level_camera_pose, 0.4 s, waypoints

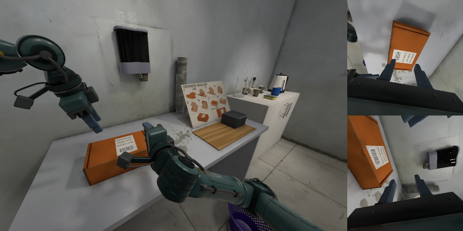R -89 212 335, -46 10 88, -6 -100 8, 50. L -249 175 334, 9 94 32, -51 -23 83, 50. Base. Head -10 24. Camera 389, 0 40 92, 100 0 0
R478553334454510588494400508050 L438544334509594532449477583050 B500500500 E500500

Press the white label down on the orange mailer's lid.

R478553334454510588495400508050
